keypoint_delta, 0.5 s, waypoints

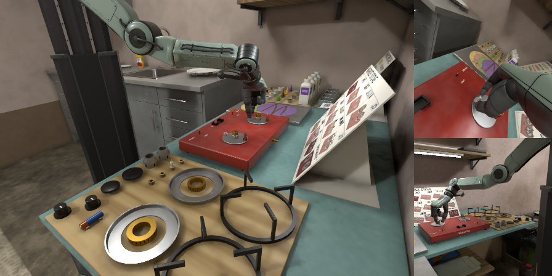R 170 287 846, 3 100 7, 46 -7 88, 8, tips 19 37 149, 21 76 150, 8 52 87, -14 49 78. Base. Camera 373, -2 43 90, 100 4 0

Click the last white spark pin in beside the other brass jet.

R498481499498501496503500504t500501500i500500500m500500501r500500501 B500500500
